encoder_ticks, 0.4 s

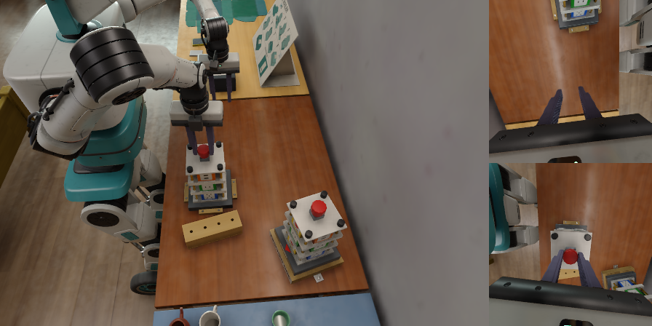R joints 141 21 -135 129 -58 50 172, 318 -119 224, 0 0 -100, 99 -11 0, 35. L joints 92 43 -95 119 -90 87 -14, 380 150 179, 0 0 -100, -100 1 0, 41. Torso joints 386. Base. Camera 391 -721 931, 5 61 -79, 100 -9 -1
3653,2292,508,3520,1388,2613,4007,35,3093,2532,972,3406,1019,3033,1894,41,386,0,0,2048

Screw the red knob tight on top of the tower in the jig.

3655,2291,506,3520,1390,2612,4016,49,3093,2533,971,3406,1019,3032,1893,41,386,0,0,2048
